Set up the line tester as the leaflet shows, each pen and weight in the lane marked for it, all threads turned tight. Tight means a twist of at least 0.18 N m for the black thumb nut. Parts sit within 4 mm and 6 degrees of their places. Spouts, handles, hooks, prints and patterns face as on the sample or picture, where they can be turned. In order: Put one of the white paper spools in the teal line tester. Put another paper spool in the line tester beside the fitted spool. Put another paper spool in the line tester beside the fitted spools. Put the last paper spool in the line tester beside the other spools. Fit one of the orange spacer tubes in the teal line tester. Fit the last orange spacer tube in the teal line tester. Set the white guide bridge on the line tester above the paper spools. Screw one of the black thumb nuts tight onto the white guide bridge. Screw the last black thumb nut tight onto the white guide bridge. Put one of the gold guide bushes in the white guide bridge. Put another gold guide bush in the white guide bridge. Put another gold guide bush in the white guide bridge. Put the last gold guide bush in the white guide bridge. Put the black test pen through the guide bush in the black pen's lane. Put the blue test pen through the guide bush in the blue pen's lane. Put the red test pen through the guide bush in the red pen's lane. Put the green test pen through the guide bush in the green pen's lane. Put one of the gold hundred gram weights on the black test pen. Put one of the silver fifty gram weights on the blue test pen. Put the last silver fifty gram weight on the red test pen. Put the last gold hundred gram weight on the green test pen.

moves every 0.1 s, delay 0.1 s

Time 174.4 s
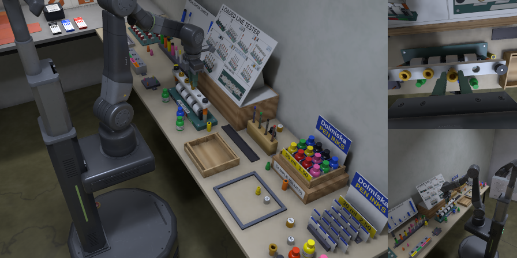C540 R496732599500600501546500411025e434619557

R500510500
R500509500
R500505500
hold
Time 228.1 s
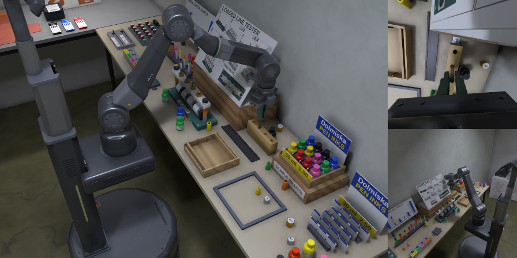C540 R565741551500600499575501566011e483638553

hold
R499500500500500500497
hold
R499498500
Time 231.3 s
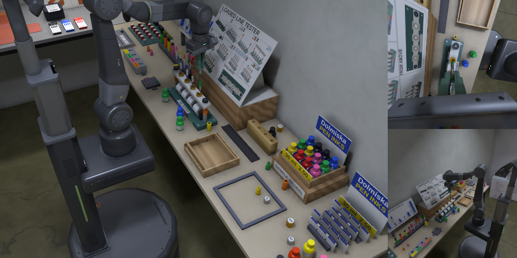C540 R503704586501600499425500433008e425616546

hold
hold
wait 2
R501500499
hold
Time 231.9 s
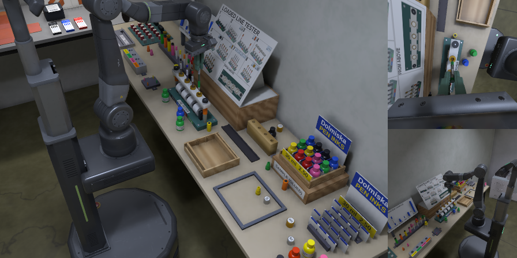C540 R502705586501600500425500434008e424616546

hold
hold
R500507499
R500514498499499500500
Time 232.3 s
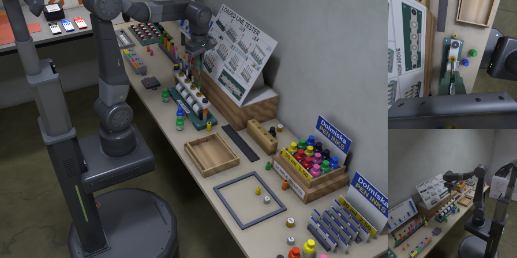C540 R502705586501600500425500434008e425616546

R500518498
R500519499
R500519500
R500518500
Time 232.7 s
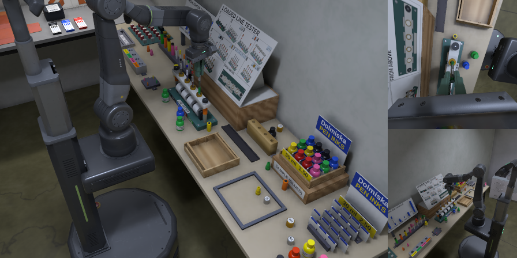C540 R503713586500600499425499433008e427617548

R500518499
R500517499
R499514500
R499510500
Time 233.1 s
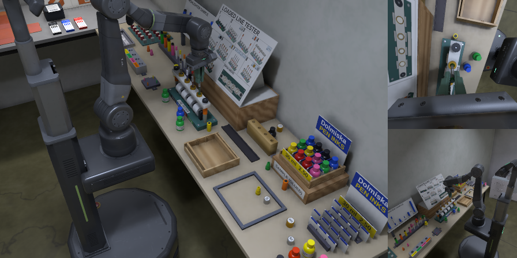C540 R503721586500600499425499433008e430617550

R499505500
R500502500
hold
hold
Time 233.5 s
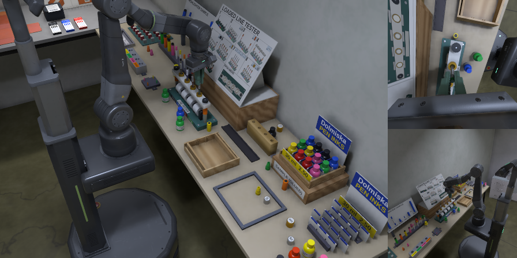C540 R503722586501600499425500433008e431617551

R500500500
hold
hold
hold
R500500500500500500529
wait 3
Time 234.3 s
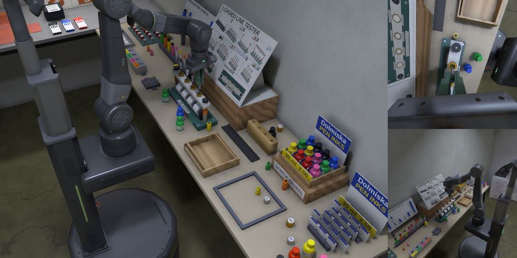C540 R503722586500600498425499433008e431617551

hold
hold
R499499499
R499492499
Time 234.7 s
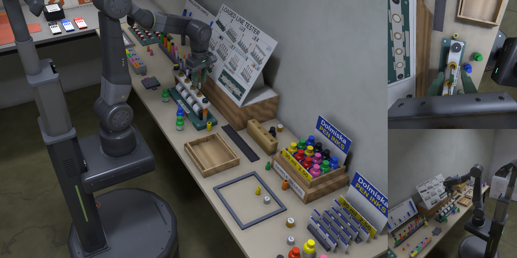C540 R503722586500600499425499433037e431617551

R500484499
R505473493500499500500
R512465486500497499500
R523468474499492499500
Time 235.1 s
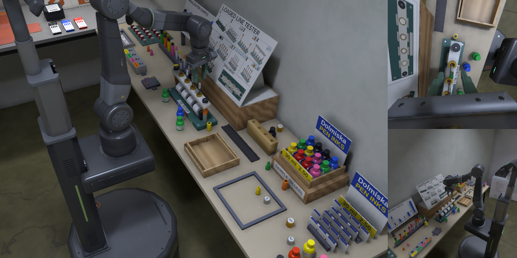C540 R503716585500600499426499433037e429617549

R533475463498486498500
R544483462497480497500
R550487467496474495500
R556491476496470494500
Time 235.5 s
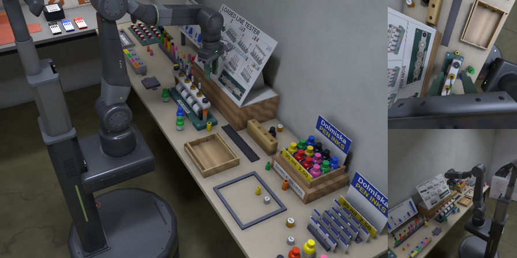C540 R517704571504600497440500420037e431617547

R559492483497468493500
R562493490498468492500
R563493495499468492500
R563495499499468492500
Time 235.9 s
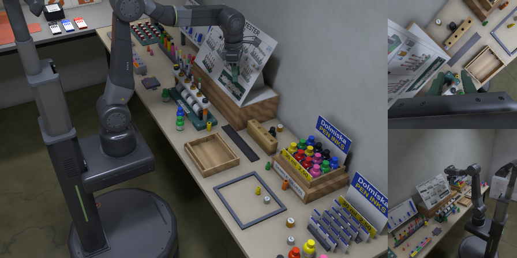C540 R542701563515599497482500402037e445620550

R563498501500468492500
R561506503501468492500
R558516503503468493500
R551529504504468493500
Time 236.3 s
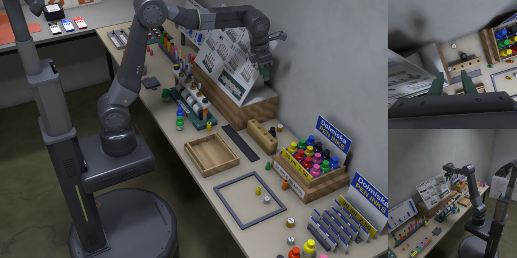C540 R569700563524597507528500404037e464627553

R542541504504468493500
R529550505504470494500
R520556504505473495500
R512559503504479496500
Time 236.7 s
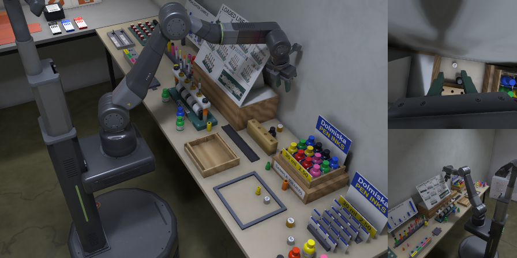C540 R587716564525594524568500427037e482638552

R506560502503486497500
R501558502502492498500
R499554501
R498541501
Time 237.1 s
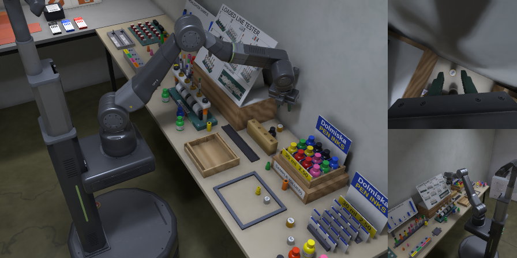C540 R591739565522592533583500444037e494647550

R498527501
R499513500
R499505500
hold
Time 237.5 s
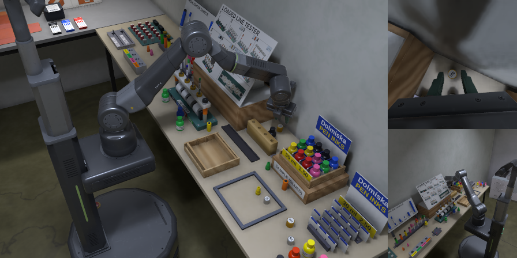C540 R591756565522591534584500445037e499652551

hold
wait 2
R498498500
R498498501
R498498501
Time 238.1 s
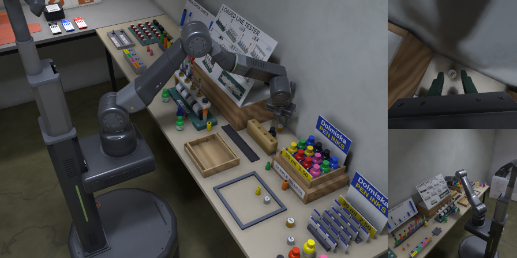C540 R591756565522591534584500445037e499652551

hold
hold
R499507500
R499516499
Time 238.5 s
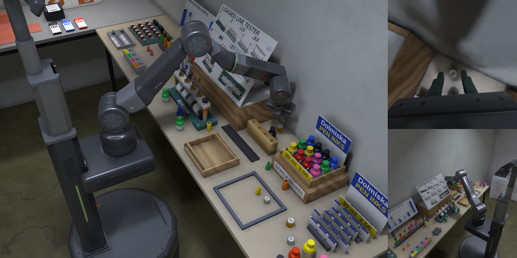C540 R591756565522591534584500445037e498652551

R499522499
R499523500
R499520500
R499514500
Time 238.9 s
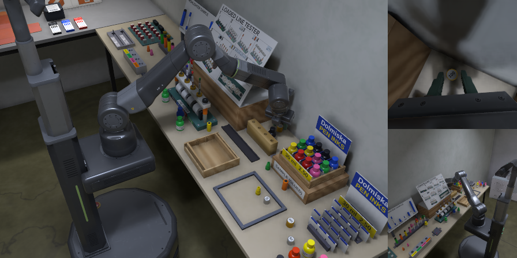C540 R591766565522591534584500445037e502656551

R499506500
hold
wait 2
R499499501500499500481
hold
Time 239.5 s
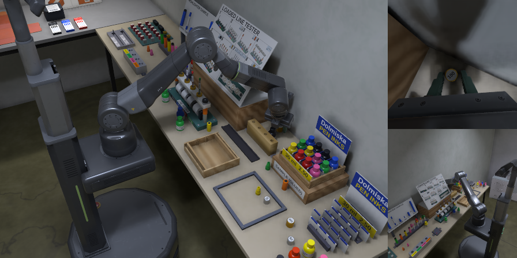C540 R591768565522591534584500445037e503658551

hold
hold
hold
hold
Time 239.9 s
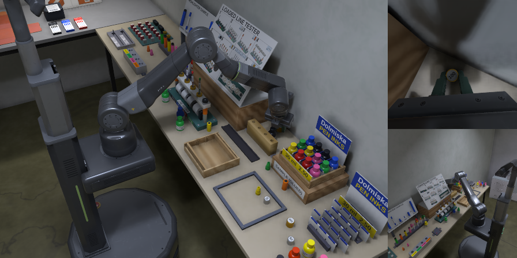C540 R591769565522591534584500446025e503658551

R499494500
R499485499500501500504
R498471499
R495456498
